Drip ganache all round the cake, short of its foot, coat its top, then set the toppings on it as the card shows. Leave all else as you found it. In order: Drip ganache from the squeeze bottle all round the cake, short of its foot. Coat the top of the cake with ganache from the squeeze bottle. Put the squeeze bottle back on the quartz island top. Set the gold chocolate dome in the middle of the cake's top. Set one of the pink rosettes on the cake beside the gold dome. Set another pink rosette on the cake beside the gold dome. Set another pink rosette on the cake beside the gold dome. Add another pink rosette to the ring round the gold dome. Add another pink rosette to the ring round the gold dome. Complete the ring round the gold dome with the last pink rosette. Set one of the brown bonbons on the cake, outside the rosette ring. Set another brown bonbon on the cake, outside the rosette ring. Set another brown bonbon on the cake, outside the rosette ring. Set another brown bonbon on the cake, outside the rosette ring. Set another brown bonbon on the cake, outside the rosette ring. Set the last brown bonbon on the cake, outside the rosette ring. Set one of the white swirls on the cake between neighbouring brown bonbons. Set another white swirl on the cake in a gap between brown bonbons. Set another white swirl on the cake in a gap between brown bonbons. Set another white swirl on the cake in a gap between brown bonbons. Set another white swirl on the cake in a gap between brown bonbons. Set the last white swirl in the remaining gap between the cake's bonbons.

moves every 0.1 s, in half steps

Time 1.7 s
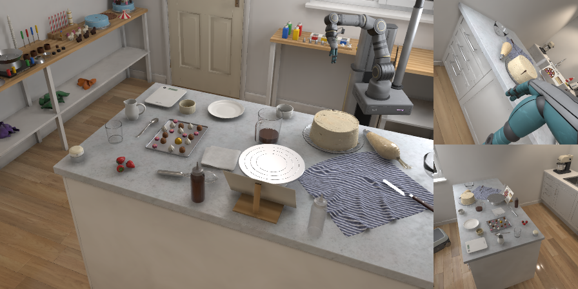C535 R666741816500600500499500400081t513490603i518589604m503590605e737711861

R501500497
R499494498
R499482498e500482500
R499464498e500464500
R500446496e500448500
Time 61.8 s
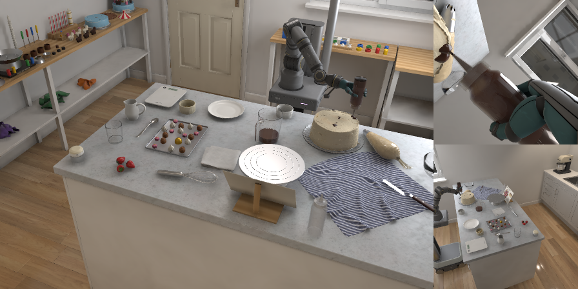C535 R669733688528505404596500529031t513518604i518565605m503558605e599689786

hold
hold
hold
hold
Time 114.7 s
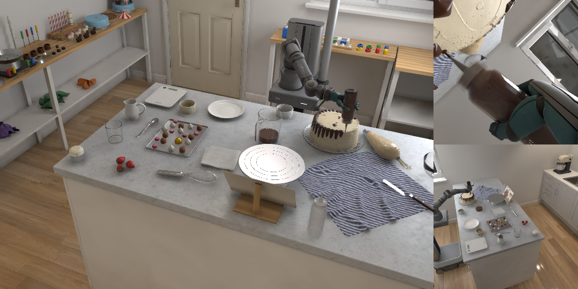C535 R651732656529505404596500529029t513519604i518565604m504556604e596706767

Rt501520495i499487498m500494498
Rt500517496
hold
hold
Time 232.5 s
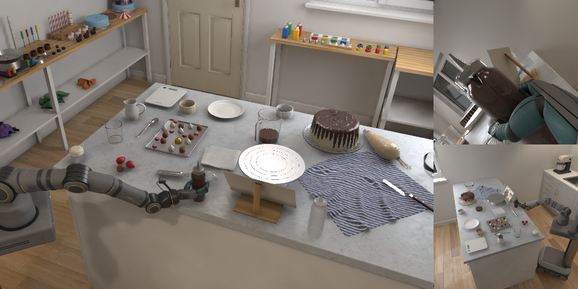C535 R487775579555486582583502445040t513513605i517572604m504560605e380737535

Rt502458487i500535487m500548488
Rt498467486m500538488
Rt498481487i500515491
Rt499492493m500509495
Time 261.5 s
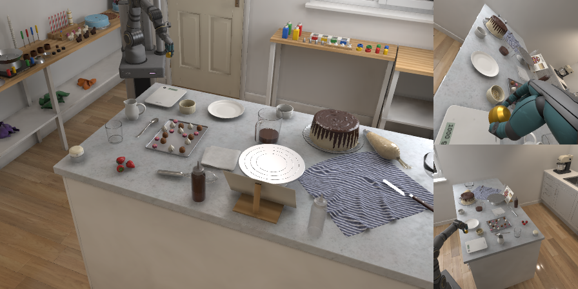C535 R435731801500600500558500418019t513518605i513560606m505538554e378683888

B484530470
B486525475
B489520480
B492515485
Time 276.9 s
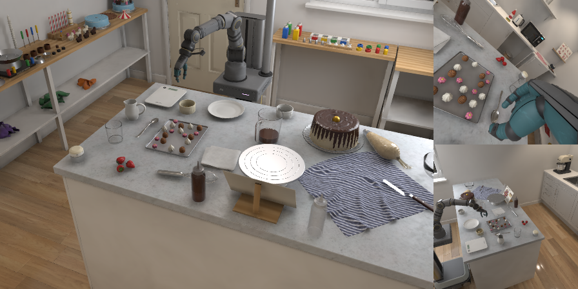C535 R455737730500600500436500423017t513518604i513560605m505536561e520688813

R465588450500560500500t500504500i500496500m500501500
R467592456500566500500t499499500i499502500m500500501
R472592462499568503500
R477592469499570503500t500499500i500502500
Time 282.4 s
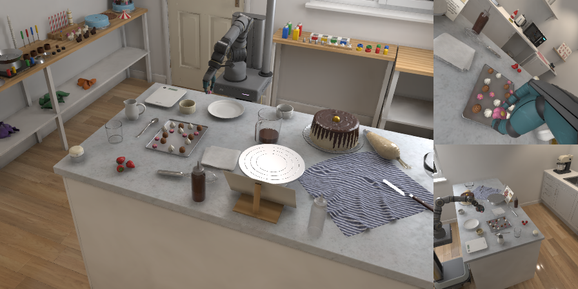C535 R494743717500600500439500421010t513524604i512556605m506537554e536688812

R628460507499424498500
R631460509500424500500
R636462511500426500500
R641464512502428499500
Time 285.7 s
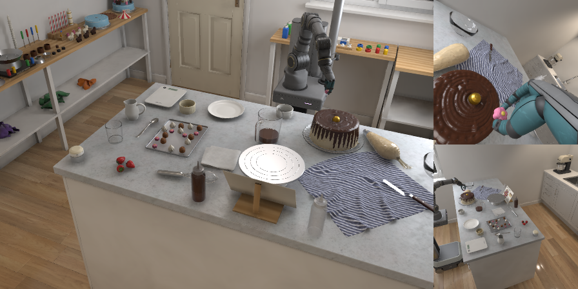C535 R634731695500600500516500401010t511524604i512556605m506537554e624683799

Rt502506499 B498520500
B499509500
hold
hold
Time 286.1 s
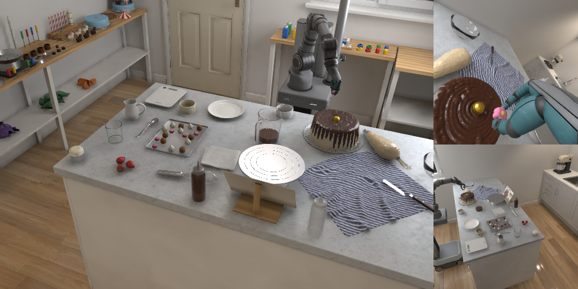C535 R639731693500600500516500401010t513524604i512556605m506537554e629683797

hold
hold
R493518485500502500500
R486538473500504500500
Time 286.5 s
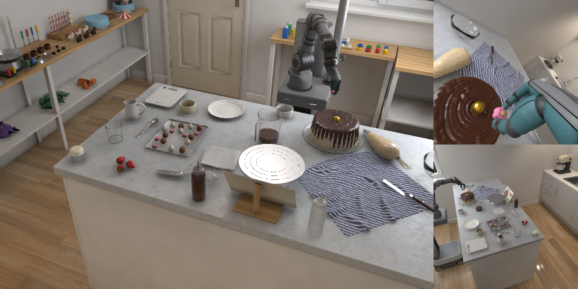C535 R638731693500600500516500401010t513524604i512556605m506537554e629683797

R480572461500510500500
R481600458500512500500
R485618467500512500500
R489622481
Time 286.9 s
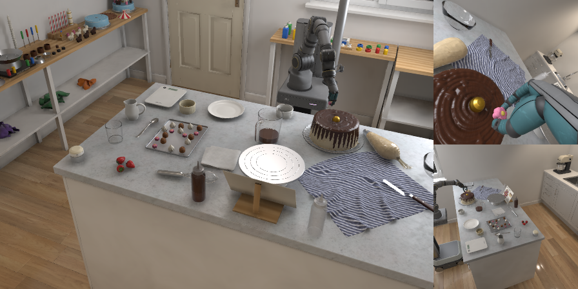C535 R636745687500600500510500401010t513524604i512556605m506537554e632686790

R494604492
R497580497
R496550500
hold
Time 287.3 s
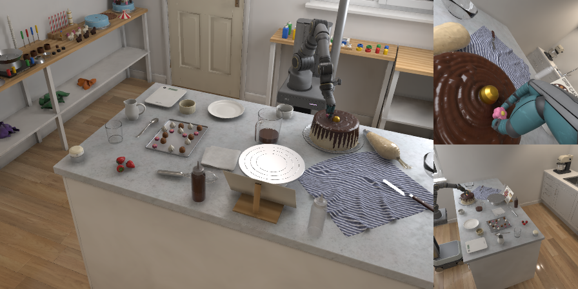C535 R635759686500600500509500400010t513524604i512556605m506537554e632688786

hold
hold
hold
hold
R498500501t500503499i501497499
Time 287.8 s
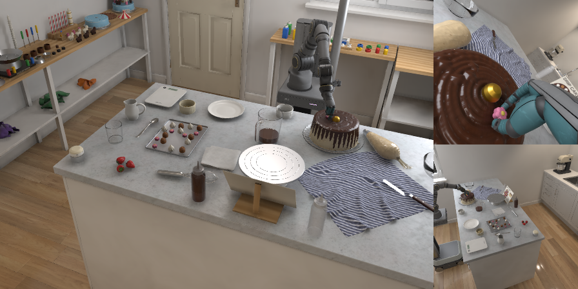C535 R635760686500600500509500400010t513524604i512556605m506537554e632688786

R498502501t501500500i500499500
Rt500499500i500501500
R498498501t500498500i500502500
R497486499t500498500i500502500
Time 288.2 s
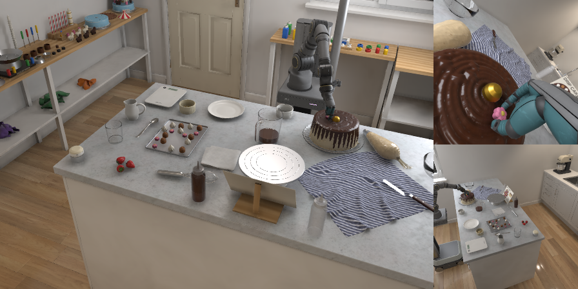C535 R635761686500600500509500400013t513522604i512558605m506537554e632688786

R497470499t500498500i500503500
R492446501500502500500t500497500i500501500m500500502
R481426502i500501500m500499505
R454416505500508500500m500499506
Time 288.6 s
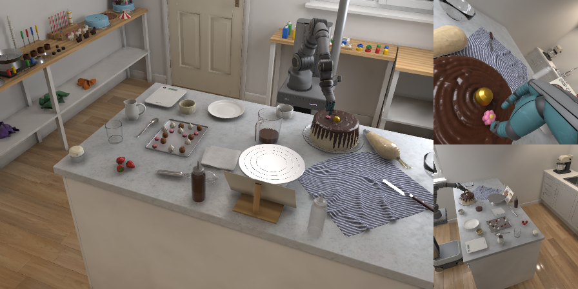C535 R634752686500600500508500400016t513520604i512559605m506537557e632687788

R421416509500514500500m500499506
R393426510500522500500
R376438511500528500500
R368450513500532500500m500501501
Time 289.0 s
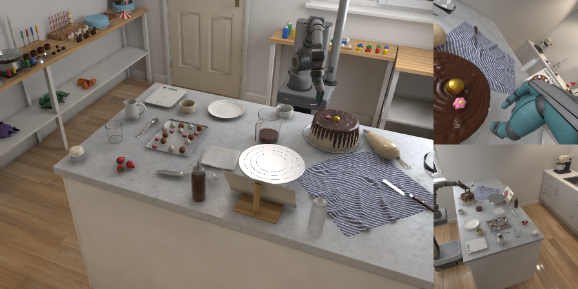C535 R618741688500600500497500400016t513519604i512560605m506536561e629685791

R364458515500534500500
R360464514500536500500
R360468514500536500500
R360472514500536500500m500500501
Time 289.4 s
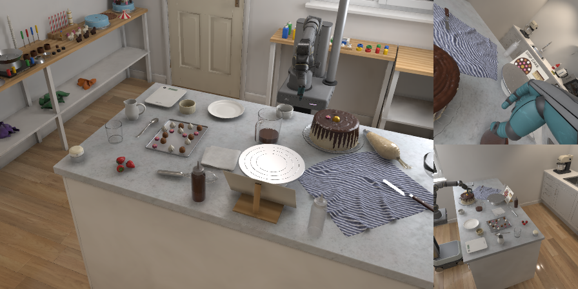C535 R597736690500600500478500403016t513519604i512560605m506537562e625685791

R362474514500534500500e483512472
R366478514500530500500
R376482511500524500500
R397486511501518502500
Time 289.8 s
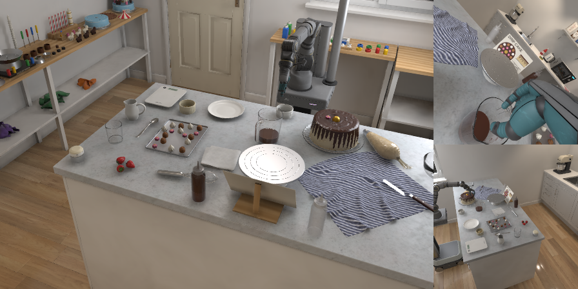C535 R577732692500600500463500407016t513519604i512560605m506537562e622687786

R421490509500512500500
R451492504
R475496502
R489498500
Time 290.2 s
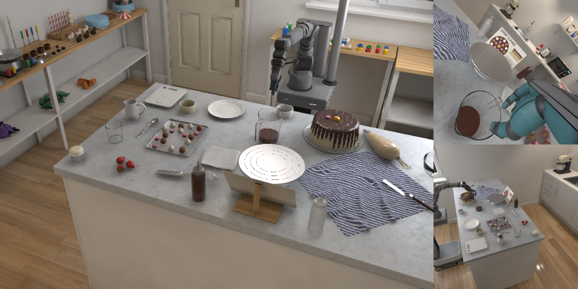C535 R569731693501600500459500409016t513519604i512560605m506537563e619689783

hold
hold
hold
B500497500
B501490500
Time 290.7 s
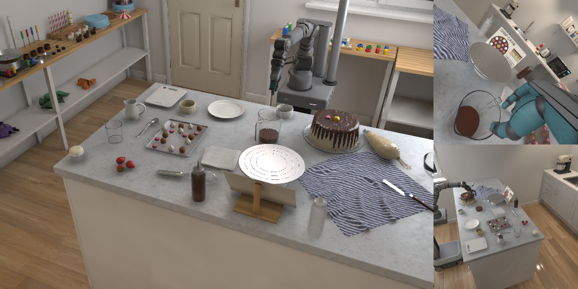C535 R569731693500600500459500409016t513519604i512560605m506537563e619689783

B503479500
B505468500
B506457500
B507449499
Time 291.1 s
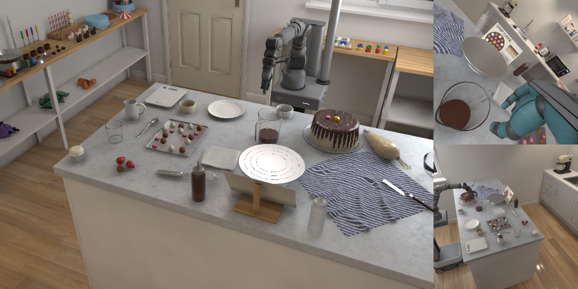C535 R556731696500600500459500409016t513519604i512560605m506537563e607689787

B507442499
B508437499
B509434500
B509433500
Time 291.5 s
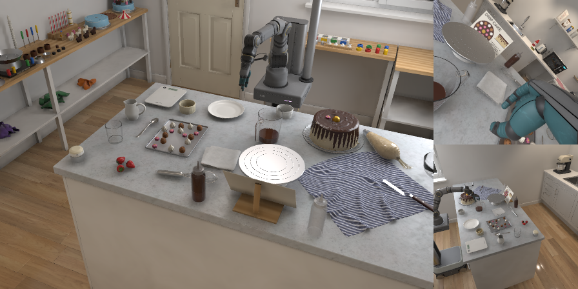C535 R530731703500600500459500409016t513519604i512560605m506537563e581689793

B509434500
B508437499
B507442499
B507448500
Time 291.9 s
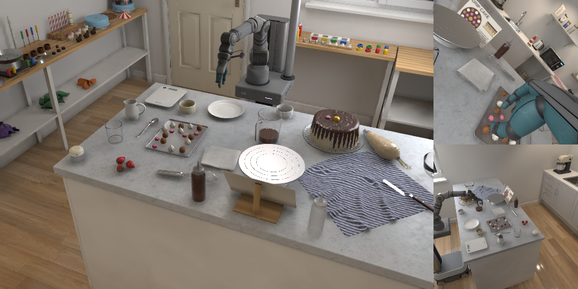C535 R504731710500600500459500409016t513519604i512560605m506537563e555689801

B506457500
B504467500
B503478500
B502489500
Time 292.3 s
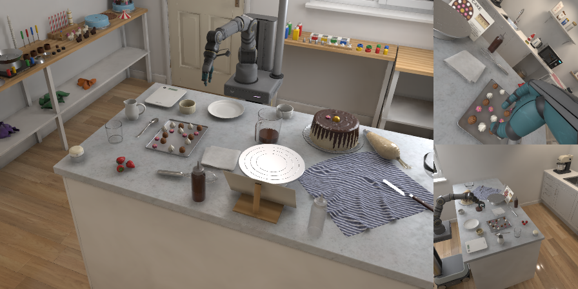C535 R489731714501600500459500409016t513519604i512560605m506537563e540689805

hold
hold
hold
hold
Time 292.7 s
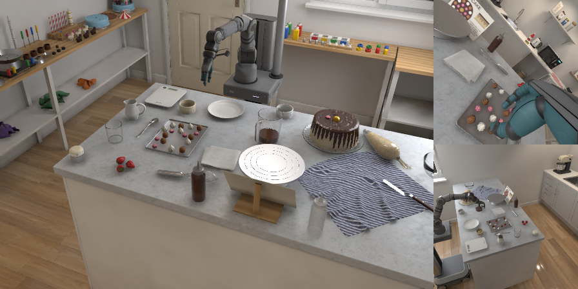C535 R489731714500600500459500409016t513519604i512560605m506537563e540689805

R486514482499506498500t500498500i500501500
R474532466498514495500
R458560444496526491500t500499500
R448582431492538488500
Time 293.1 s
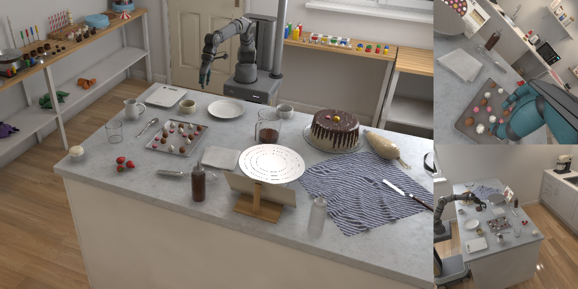C535 R486735710503600499453500412018t512518604i513561605m506537563e538692800

R445602426489550485500
R447614430486558484500
R453626440485562485500
R460632450483562486500
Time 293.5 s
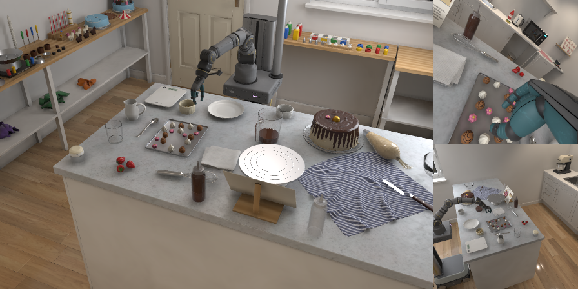C535 R478752699509599492430501428018t512518604i513561605m506537563e535704788

R470638463482558488500
R479634472483552490500
R486618484486542493500
R492594492489530496500
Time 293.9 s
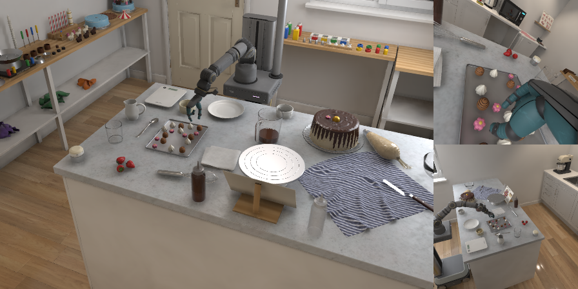C535 R474772693511597480413500452018t512518604i513561605m506537563e536714780

R497560497
hold
hold
hold
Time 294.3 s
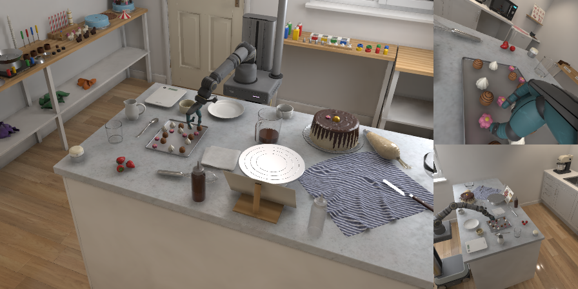C535 R474780693511597477409500458018t512518604i513561605m506537563e537717778

hold
hold
R503522492
R506544484
R508552483
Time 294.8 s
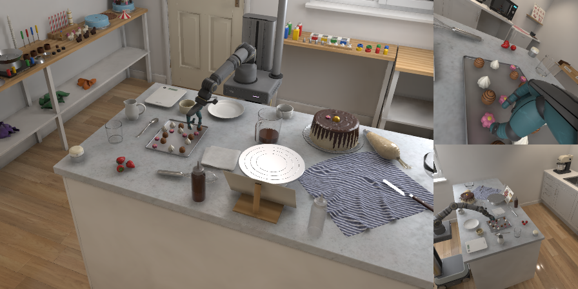C535 R474783692511597477409500458018t512518604i513561605m506537563e537719778

R505544487
R503526492
R501514497
hold
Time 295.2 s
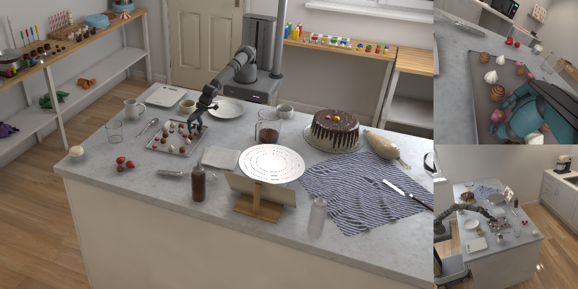C535 R475788690511597477409500458018t512518604i513561605m506537563e537723776

hold
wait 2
Rt500505500i500495500
hold
Rt500505500i500495500
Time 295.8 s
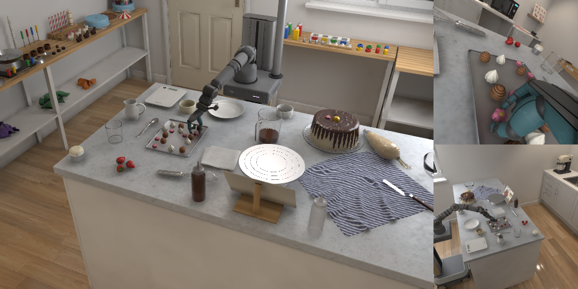C535 R475789690511597477409500458014t513521604i513558605m506537563e537723776

Rt500504500i500495500
Rt500504500i500495500
Rt500502499i500497499m500500499
Rt500506498i501493498m500500497
Ri501494498
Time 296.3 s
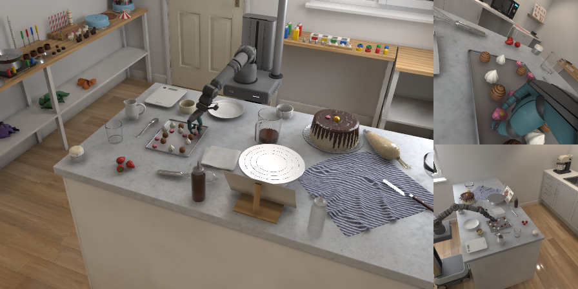C535 R475789690511597477409500458010t512523604i513555605m506537561e537723776

Rt501508498i501493498m500500497
Rm500500497
hold
Rm500500497
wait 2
R498476501m500500498
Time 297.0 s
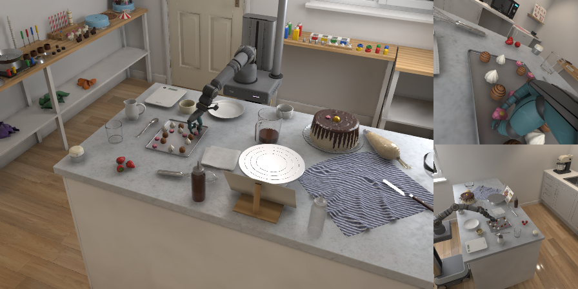C535 R475789690511597477409500458010t513523604i513555605m506537556e537723776

R501450502
R506414504500498500500
R518390505502492499500
R538378512503482501500e522436530
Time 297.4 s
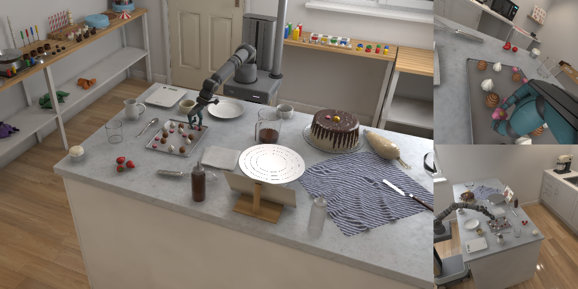C535 R476778690511597477410500457010t513523604i513555605m506537555e537718778

R558378518505470502500
R580386523506460504500
R596396529509452505500
R607408533510446507500
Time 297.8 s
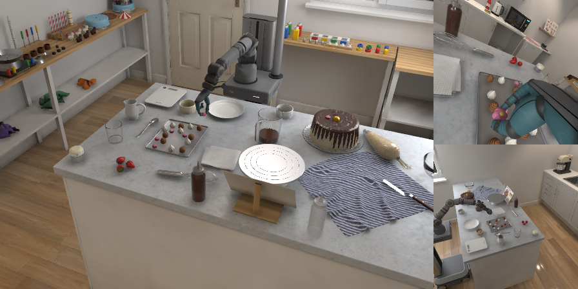C535 R487760693513598482419500441010t513523604i513555605m506537555e542706785

R616418534510442507500
R621426536509438509500
R626432536509434509500
R628438537508432512500
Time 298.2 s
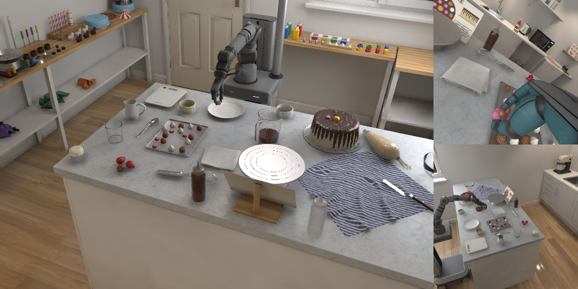C535 R506748699512599490442499418010t513523604i513555605m506537555e547694796

R631444538508432512500
R632448540507434510500
R632452542505436511500
R632456542503440512500
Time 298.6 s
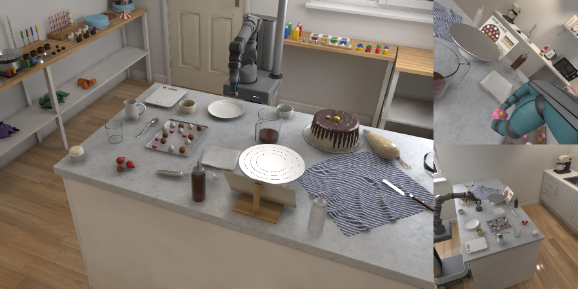C535 R526740705508600497475500403010t513523604i513555605m506537555e548688807

R636460540502442510500
R633462539502448510500
R626466538501454508500
R609472534501464506500
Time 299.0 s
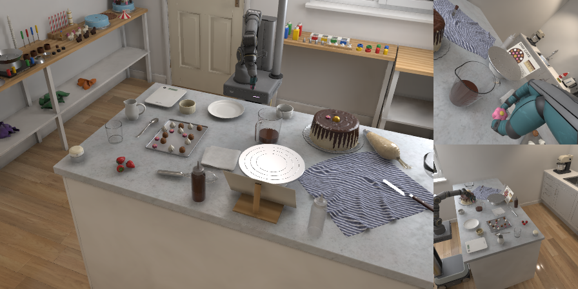C535 R547734711502600500504500400010t513523604i513555605m506537555e549684815

R587480527500474504500
R554486518
R528492509
hold
